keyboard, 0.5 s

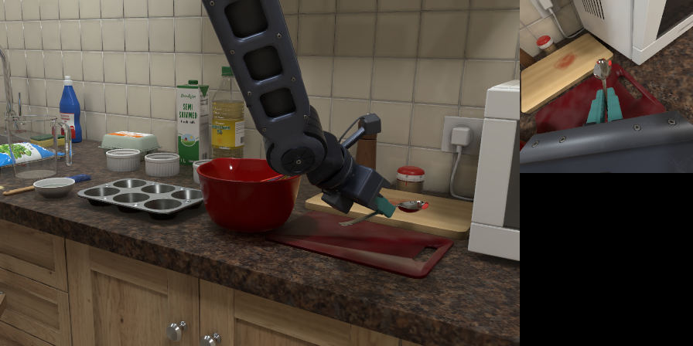R 202 235 775, 69 56 45, 53 4 -85, 6. Camera 311, 0 23 97, 100 -2 0

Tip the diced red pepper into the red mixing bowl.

> a1 f41 w13 k1 q2 l1 x6
